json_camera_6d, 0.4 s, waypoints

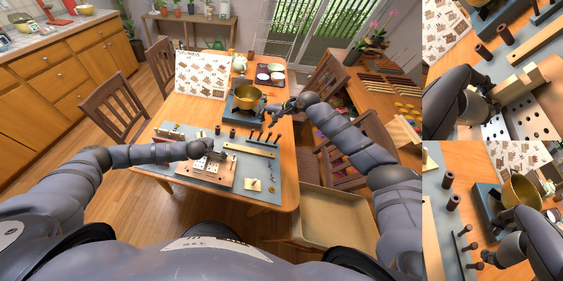R 278 -90 709, 0 59 81, -50 -70 51, 34, tips 15 22 125, 24 71 125, 6 71 126, -10 40 66, -21 39 59. L -11 64 725, 2 56 83, -26 80 -54, 7, tips 15 -35 124, 23 -56 126, 6 -56 125, -10 -43 56, -22 -42 51. Base. Camera 700, 0 -59 -81
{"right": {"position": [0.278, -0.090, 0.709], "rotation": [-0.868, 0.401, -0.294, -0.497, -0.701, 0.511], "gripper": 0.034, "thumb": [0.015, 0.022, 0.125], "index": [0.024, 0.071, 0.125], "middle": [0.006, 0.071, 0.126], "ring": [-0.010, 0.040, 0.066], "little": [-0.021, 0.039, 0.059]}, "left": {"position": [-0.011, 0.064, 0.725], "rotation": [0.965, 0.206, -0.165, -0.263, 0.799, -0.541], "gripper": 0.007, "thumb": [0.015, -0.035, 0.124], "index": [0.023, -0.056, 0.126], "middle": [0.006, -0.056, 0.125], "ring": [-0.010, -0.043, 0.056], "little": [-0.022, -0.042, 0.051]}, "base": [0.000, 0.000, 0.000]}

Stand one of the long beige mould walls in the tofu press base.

{"right": {"position": [0.278, -0.090, 0.709], "rotation": [-0.868, 0.401, -0.294, -0.497, -0.701, 0.511], "gripper": 0.034, "thumb": [0.015, 0.022, 0.125], "index": [0.023, 0.071, 0.126], "middle": [0.006, 0.072, 0.126], "ring": [-0.010, 0.040, 0.066], "little": [-0.021, 0.039, 0.059]}, "left": {"position": [-0.010, 0.067, 0.730], "rotation": [0.965, 0.211, -0.157, -0.263, 0.798, -0.543], "gripper": 0.000, "thumb": [0.016, -0.050, 0.118], "index": [0.022, -0.048, 0.123], "middle": [0.006, -0.049, 0.121], "ring": [-0.011, -0.043, 0.055], "little": [-0.022, -0.042, 0.051]}, "base": [0.000, 0.000, 0.000]}
